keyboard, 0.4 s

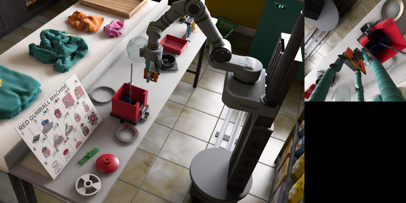R 83 1153 1447, 0 100 0, -41 0 -91, 56. Base. Camera 1362, 5 68 73, 100 -8 0

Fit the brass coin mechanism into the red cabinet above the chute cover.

> a11 f2 s37 q29 x11
